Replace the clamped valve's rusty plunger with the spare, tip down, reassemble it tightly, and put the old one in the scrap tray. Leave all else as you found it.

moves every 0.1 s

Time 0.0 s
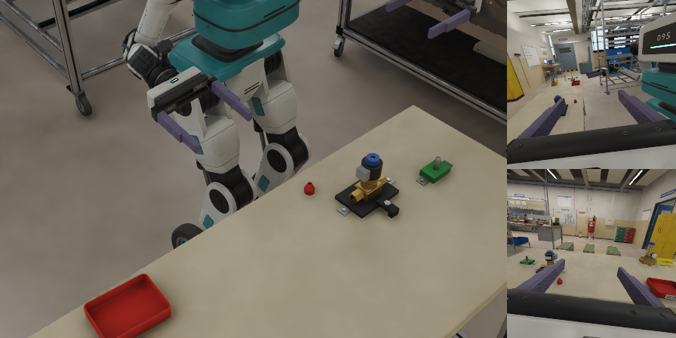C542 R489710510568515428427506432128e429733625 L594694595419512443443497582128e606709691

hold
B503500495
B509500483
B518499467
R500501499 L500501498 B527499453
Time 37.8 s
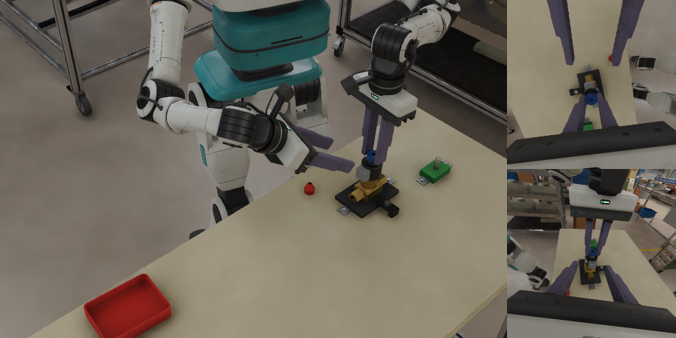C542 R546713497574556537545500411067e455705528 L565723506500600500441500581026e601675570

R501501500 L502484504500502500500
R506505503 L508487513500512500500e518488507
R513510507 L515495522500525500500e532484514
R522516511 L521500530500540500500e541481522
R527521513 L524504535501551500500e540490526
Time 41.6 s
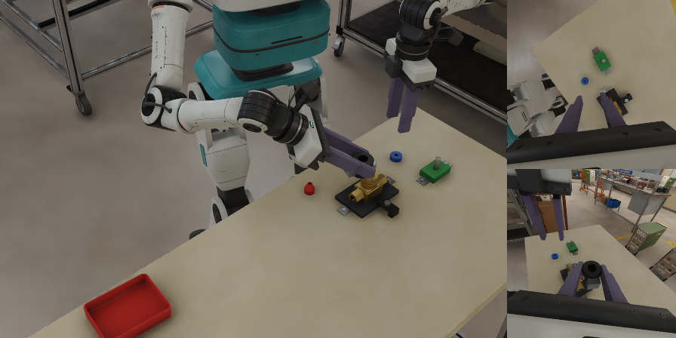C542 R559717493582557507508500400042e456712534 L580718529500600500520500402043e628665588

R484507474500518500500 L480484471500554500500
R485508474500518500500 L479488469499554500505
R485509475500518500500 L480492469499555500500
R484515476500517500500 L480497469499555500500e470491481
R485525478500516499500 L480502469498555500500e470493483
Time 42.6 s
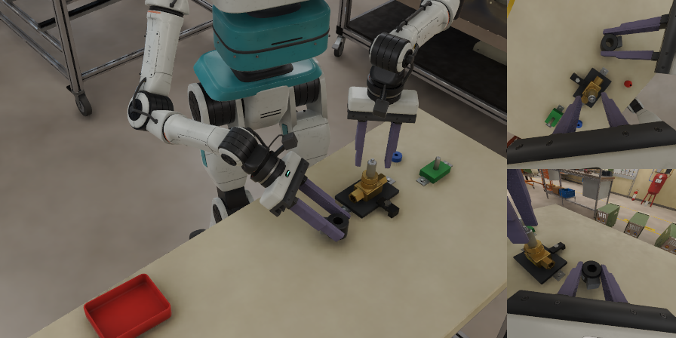C542 R549744475578556473467500406042e446724546 L565729506500600501401500514048e604666570

R500512501 L499524500
R500507500 L501519500499502500497
L501515500
L500510500
hold
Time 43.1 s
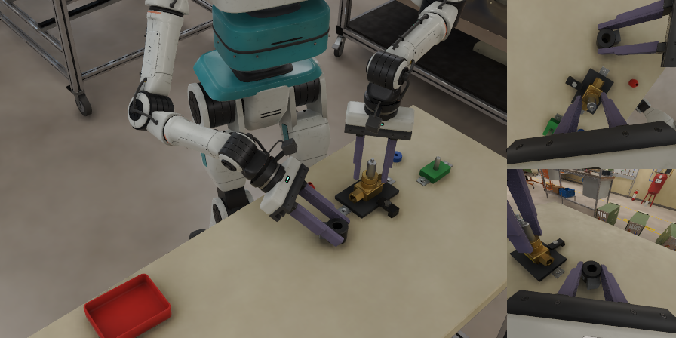C542 R549746475578556472467500406042e446725547 L565737506500600500402500519045e604671571

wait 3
L500500500
hold
hold
R500501501500501500521 L500500500500500500477
hold
hold
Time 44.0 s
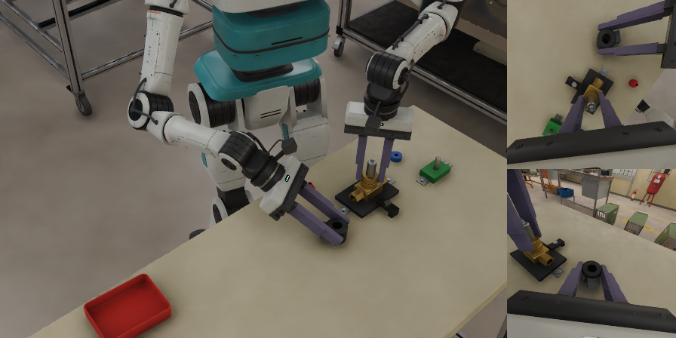C542 R549746475578556471466500406042e445725547 L565737506500600500402500519033e604671571

R500501500
hold
hold
R498494500 L500500500500487500500
R494485502 L500500500500465500500
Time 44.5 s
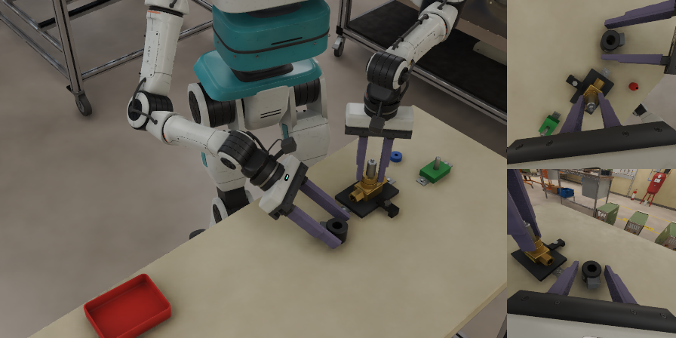C542 R548745476578556472466500406063e445725547 L565737506500600500400500504032e604672571

R491474508500500500497 L500500500500450500500e499501500
R490466516e489497502 L500500500500445500500
R493468528500502500489 L500500500500445500500
R499475539500503499500 L500500500500445501500e500500499
R502479545500503499492 L500500500500445501500
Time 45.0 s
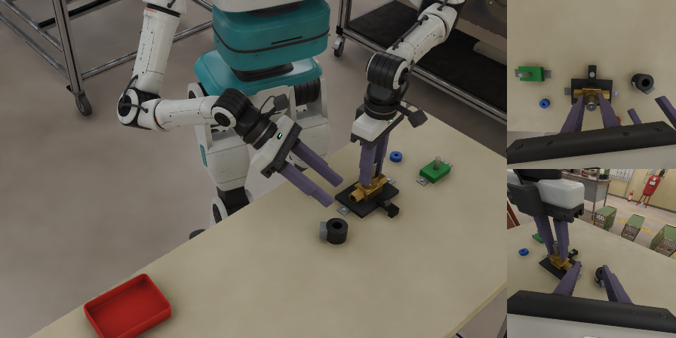C542 R545729490577555469462500407044e439725550 L565737506500600500446500416032e604672571

R504482548500503499500 L500500500500445500500
R504483547500503499494 L500500500500445500500
R504484544500503499500 L500500500500446500500
R503487537500502499497 L500500500500446500500e500500500
R503490526500501500500 L500500500500445500500
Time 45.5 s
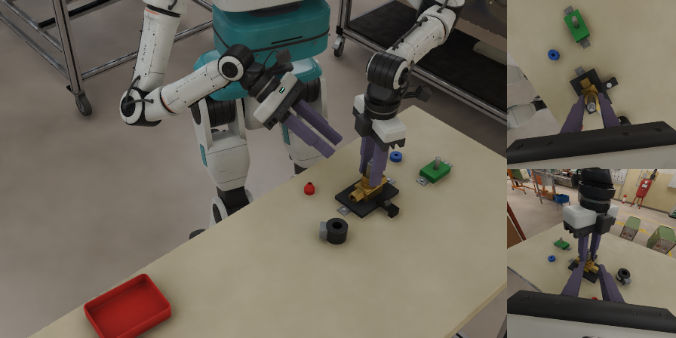C542 R546720513576554464457500410035e439730558 L565737506500600500546500411032e603674571

R502494514500501500500 L500500500500445500500
R501498506 L500500500500446500500
L500500500500446500500
L500500500500445500500
L500500500500445500500e500501500
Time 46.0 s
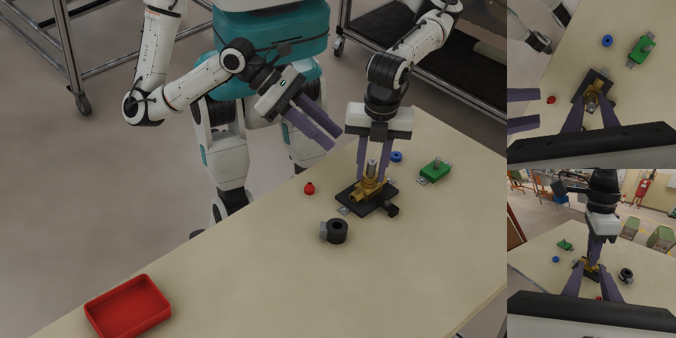C542 R546719516576554463457500410035e440731559 L565737506500600500600500495032e603677571

L500500500500445500500
L500500500500446500500
L500500500500446500500
L500500500500445500500
L500500500500445500500e499503500
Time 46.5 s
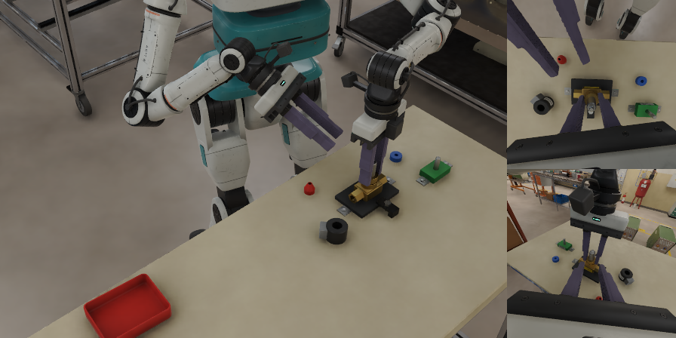C542 R546719515576554463457500410035e440731559 L565737506500600500554500584032e602679571

L500500500500446500500
L500500500500446500500
L500500500500445500500
L500500500500445500500e498503500
L500500500500458500500
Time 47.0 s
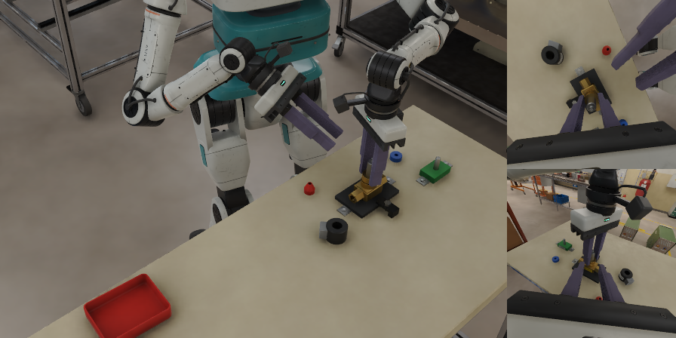C542 R546719515576554463457500410035e440730559 L565737506500600500457500590032e601681571

R500500500 L500500500500480500500
hold
hold
L500500500500500500510
hold
hold
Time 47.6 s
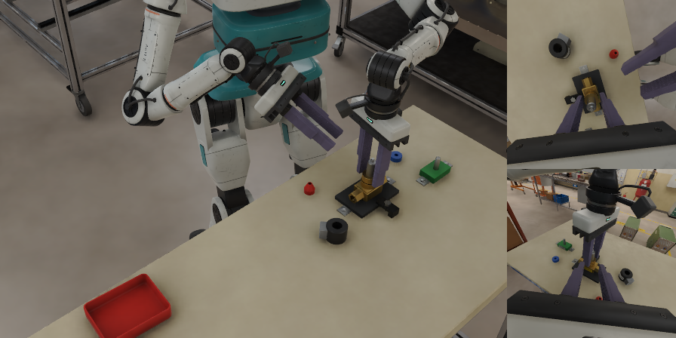C542 R546719515576554463457500410035e440730559 L565737506500600500448500585042e601682571

hold
L500500500500504500500
L500500500500523500500
L500500500500544500500
L501500500500553500500
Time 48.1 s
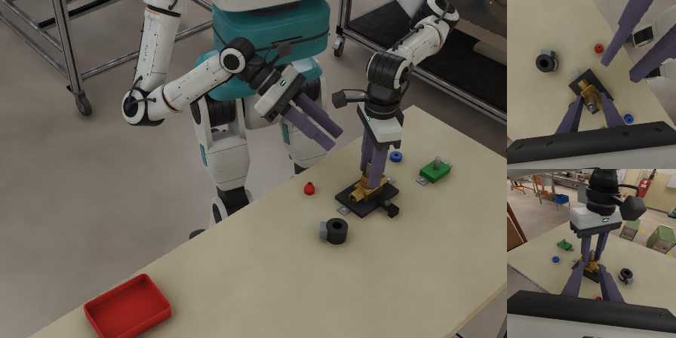C542 R546719515576554463457500410035e440730559 L565737506500600500491500600042e602681571

L501500500500554500500e503492499
L500500500500555500500
L500500500500555500500
L500500500500554500500
L500500500500554500500
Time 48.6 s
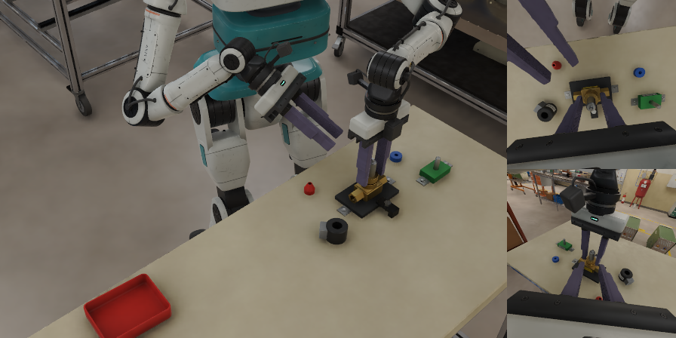C542 R546719515576554463457500410035e440730559 L565737506500600500582500558042e603678571

L500500500500555500500e501494499
L500500500500555500500
L500500500500554500500
L500500500500554500500
L500500500500555500500e501493499
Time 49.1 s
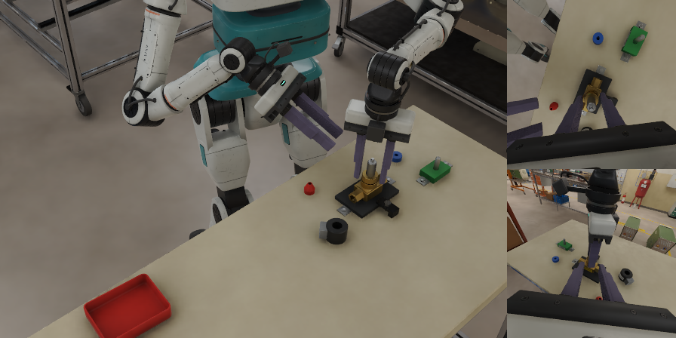C542 R546719515576554463457500410035e440730559 L565737506500600500591500458042e603676571

L500500500500555500500
L500499500500554500500
L500500500500554500500
L500500500499554500500
L500500500499555500500e502495500
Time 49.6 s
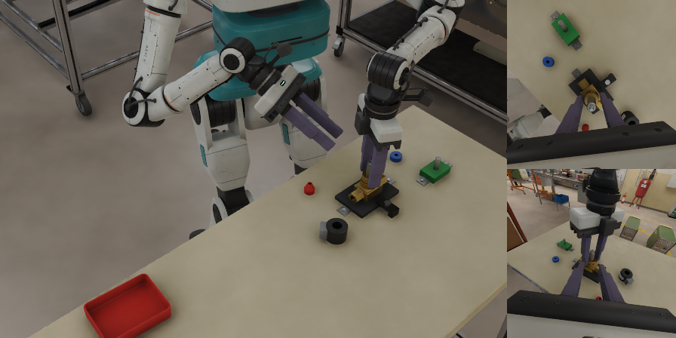C542 R546719515576554463457500410035e440731559 L565737506500600500509500400042e604674571

L500500500500555500500
L500500499500554500500
L500500500500554500500
L500500500500551500500
L500500500500531500500
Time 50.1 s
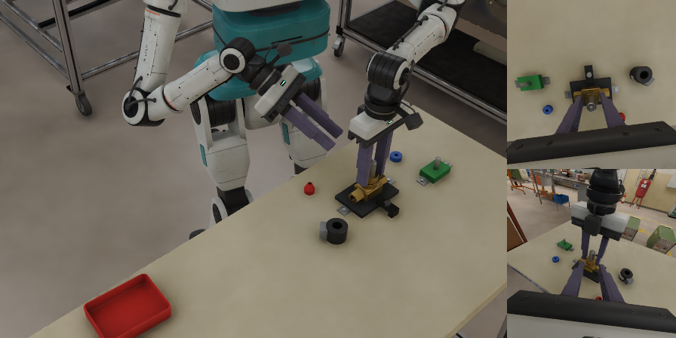C542 R546719515576554463457500410035e440730559 L565737506500600500423500437042e604673571

L500500500500510500500
hold
L500500500500500500480
hold
L500500500
